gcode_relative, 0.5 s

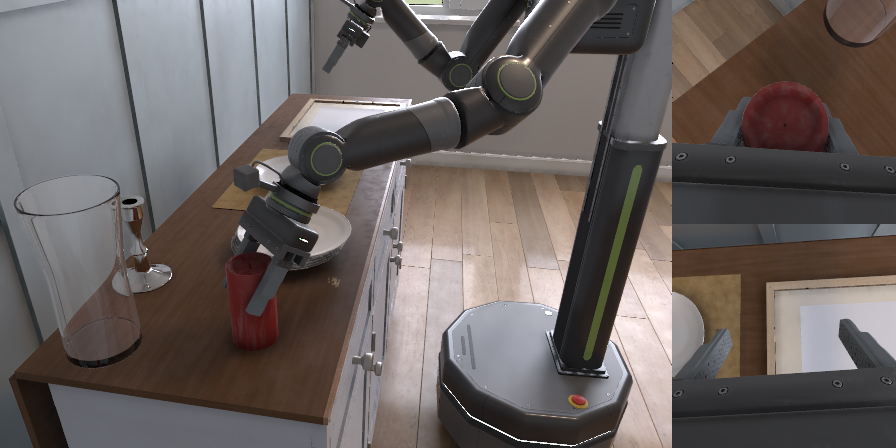R 607 -150 1022, 54 6 -84, 1 -100 -6, 110. L 604 713 900, 43 39 -82, 67 -74 0, 62. Camera 403 1308 1329, 11 -88 -47, -99 -13 0

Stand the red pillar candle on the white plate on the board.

T2 G91 G1 X0.0 Y-0.8 Z14.9 A0.0 B0.0 C0.0 S49.3
